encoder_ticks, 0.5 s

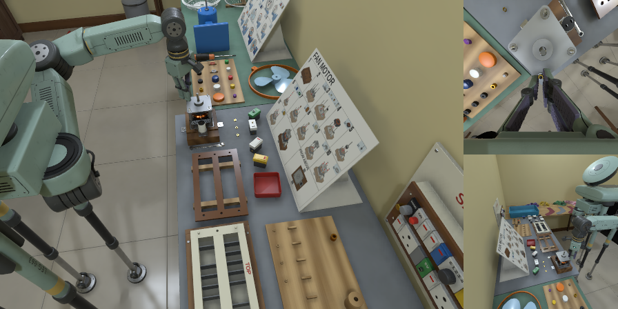R joints -109 111 79 102 68 96 44, 507 382 131, 0 1 -100, -66 -75 -1, 7. Torso joints 554. Base. Camera 571 -477 770, 6 66 -75, 99 -14 -4
813,3307,2946,3209,2818,3137,2553,7,554,0,0,2048

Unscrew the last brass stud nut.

813,3304,2940,3220,2817,3141,1821,5,555,0,0,2048
